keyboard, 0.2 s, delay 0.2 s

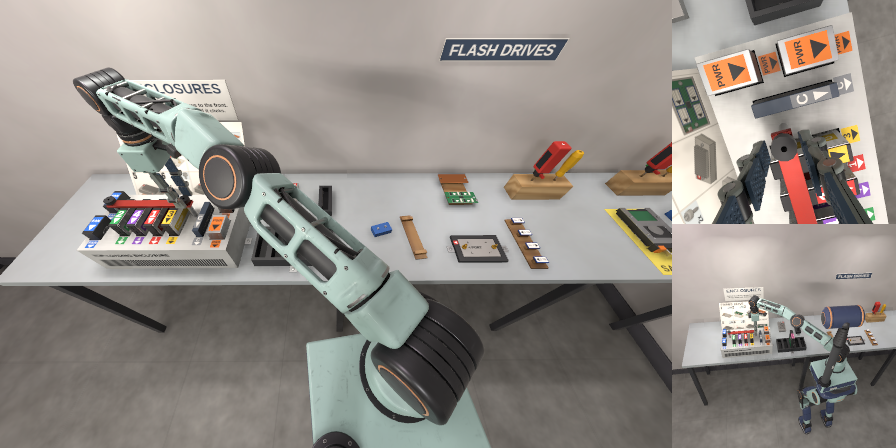R -436 491 475, 0 100 -1, 1 -1 -100, 36. Base. Head -9 53. Camera 688, 0 79 61, 100 0 0

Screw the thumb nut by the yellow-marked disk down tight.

> x36
